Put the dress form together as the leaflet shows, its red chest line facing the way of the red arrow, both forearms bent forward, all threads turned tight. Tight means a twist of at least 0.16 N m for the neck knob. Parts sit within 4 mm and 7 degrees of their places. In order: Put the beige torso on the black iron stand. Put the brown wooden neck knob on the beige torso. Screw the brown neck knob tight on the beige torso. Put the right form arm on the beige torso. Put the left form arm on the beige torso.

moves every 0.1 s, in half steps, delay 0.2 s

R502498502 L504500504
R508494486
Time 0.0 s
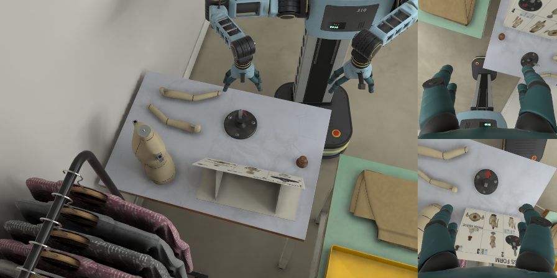C562 R508858491500600500600500496112t519434631i519566631m481566631r481434631e487827561 L599826465500600500400500504112t519566631i519434631m481434631r481566631e654787517

R518486460
R530472432 L502498502
R540458416
R546442414
R548428420
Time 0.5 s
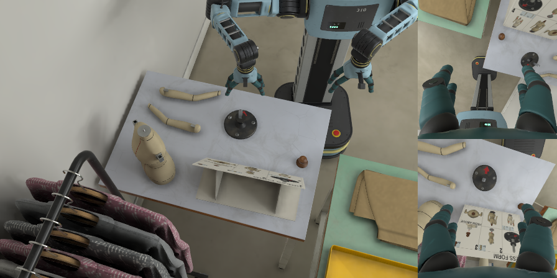C562 R512854481500600501600500496112t519434631i519566631m481566631r481434631e490816552 L598826465500600500400500504112t519566631i519434631m481434631r481566631e653787517

R544420430
R536416436
R528422444
R522432452
R514452468 L504500502
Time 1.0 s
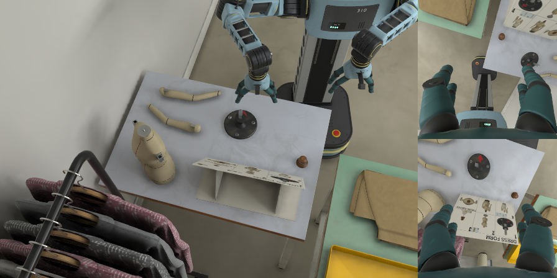C562 R520837465500600501600500496112t519434631i519566631m481566631r481434631e503801537 L598826466500600500400500504112t519566631i519434631m481434631r481566631e653787517

R508476484
hold
R502496502
hold
hold
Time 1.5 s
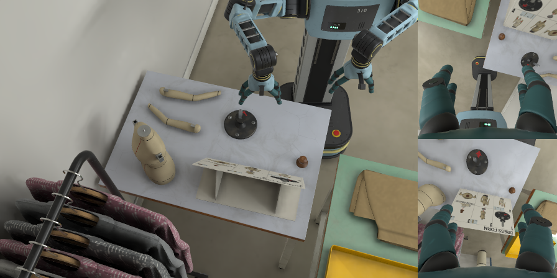C562 R522831461500600500600500496112t519434631i519566631m481566631r481434631e507799533 L599826465500600500400500504112t519566631i519434631m481434631r481566631e653787517

B500498500
B500493500
B501485500
B501477501
B501470501
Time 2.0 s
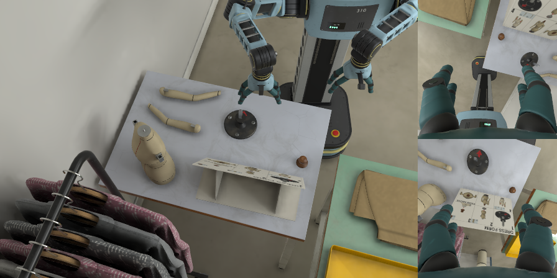C562 R520831461500600500600500496112t519434631i519566631m481566631r481434631e504799533 L597826465500600500400500504112t519566631i519434631m481434631r481566631e650787517

B501463501
R498500504 B501457501
B501452501
B502448501
B502445502
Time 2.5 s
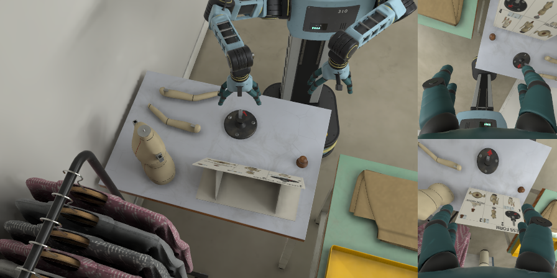C562 R499831460500600500600500497112t519434631i519566631m481566631r481434631e484799532 L576826465500600500400500503112t519566631i519434631m481434631r481566631e630787517

B502442502
B502440502
B502439501
B502440501
B502441502
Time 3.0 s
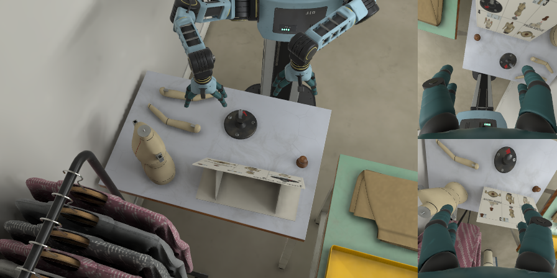C562 R468831460500600500600500497112t519434631i519566631m481566631r481434631e453799531 L545826465500600500400500503112t519566631i519434631m481434631r481566631e599787517

B502443502
B502447502
B501452501
B501456501
B501462501
